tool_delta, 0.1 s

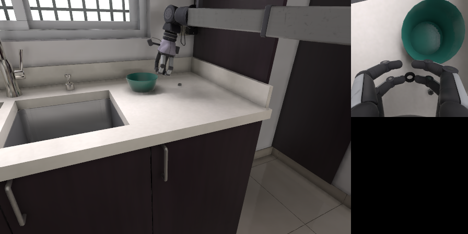R -57 258 954, -23 97 -7, -28 1 96, 16, tips 18 -20 129, 18 11 129, -18 18 131, -18 -17 131. Camera 1260, 1 44 90, 100 -3 0

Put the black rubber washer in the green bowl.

R541527506495507515501t500500500i500500500m500494497r500506498
